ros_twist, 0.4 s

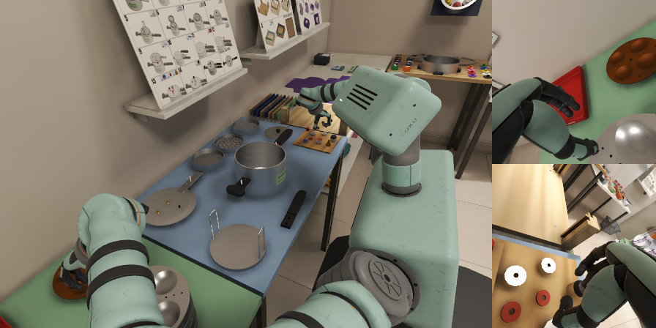R 410 -670 65, -1 1 -100, -64 -77 0, 19, tips 13 18 90, 14 62 91, 5 37 63. L 539 387 217, 0 0 -100, -91 -42 -1, 44, tips 12 -11 105, 17 -67 105, 3 -68 105. Base. Camera 115 512 685, 43 -71 -56, -87 -49 -5

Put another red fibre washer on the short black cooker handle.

right_twist: {linear: {x: 0.002, y: 0.003, z: -0.074}, angular: {x: -0.01, y: -0.01, z: 0.02}}
right_gripper: {position: 0.019}
right_thumb: {thumb_x: 0.000, thumb_y: 0.000, thumb_z: 0.000}
right_index: {index_x: 0.000, index_y: 0.000, index_z: 0.000}
right_middle: {middle_x: 0.000, middle_y: 0.000, middle_z: 0.000}
left_twist: {linear: {x: 0.000, y: 0.001, z: 0.000}, angular: {x: 0.00, y: 0.00, z: 0.00}}
left_gripper: {position: 0.044}
left_thumb: {thumb_x: 0.000, thumb_y: 0.000, thumb_z: 0.000}
left_index: {index_x: 0.000, index_y: 0.000, index_z: 0.000}
left_middle: {middle_x: 0.000, middle_y: 0.000, middle_z: 0.000}
cmd_vel: {linear: {x: 0.000, y: 0.000}, angular: {z: 0.000}}
